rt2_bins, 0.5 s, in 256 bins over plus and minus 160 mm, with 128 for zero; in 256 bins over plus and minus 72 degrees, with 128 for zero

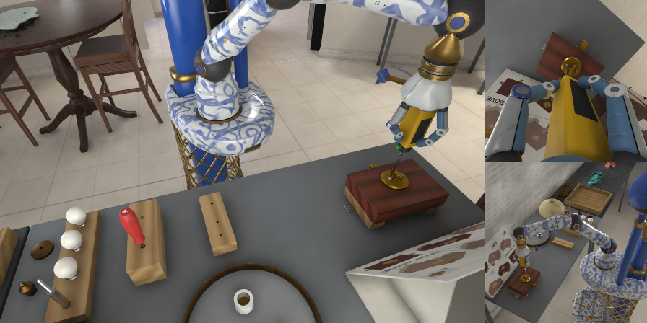R 567 252 234, -3 1 -100, 20 98 1, 35, tips 0 -19 145, 25 14 146, -26 14 145. Base. Camera 868 -291 649, -67 30 -68, 46 89 -5

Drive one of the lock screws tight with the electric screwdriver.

0 127 129 121 128 128 128 218 128 128 128 128 128 128 128 128 128 128 128 128
